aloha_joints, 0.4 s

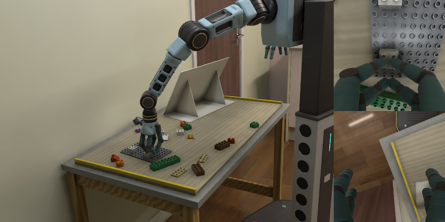R joints 71 82 -84 130 79 -82 -41, 351 -301 1047, 0 0 -100, 0 100 0, 112, tips 19 -66 131, 19 66 131, -19 66 131, -19 -66 131. L joints 53 75 -124 53 -36 33 -126, 249 645 811, 2 1 -100, 24 -97 -1, 5, tips 18 10 130, 19 -12 130, -19 -6 128, -19 5 128. Torso joints 850. Base. Camera -945 1427 1465, 76 -56 -32, -61 -79 -7
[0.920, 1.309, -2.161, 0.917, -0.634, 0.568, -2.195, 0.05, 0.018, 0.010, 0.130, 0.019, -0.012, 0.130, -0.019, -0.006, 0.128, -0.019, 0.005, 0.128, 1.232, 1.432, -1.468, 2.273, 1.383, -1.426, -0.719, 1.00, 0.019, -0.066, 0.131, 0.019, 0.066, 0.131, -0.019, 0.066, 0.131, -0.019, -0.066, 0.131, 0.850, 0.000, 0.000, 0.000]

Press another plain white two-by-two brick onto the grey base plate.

[0.905, 1.282, -2.157, 0.877, -0.618, 0.601, -2.204, 0.00, 0.018, 0.006, 0.129, 0.019, -0.002, 0.127, -0.019, -0.003, 0.127, -0.019, 0.003, 0.127, 1.236, 1.423, -1.465, 2.273, 1.385, -1.436, -0.710, 1.00, 0.019, -0.066, 0.131, 0.019, 0.066, 0.131, -0.019, 0.066, 0.131, -0.019, -0.066, 0.131, 0.848, 0.000, 0.000, 0.000]
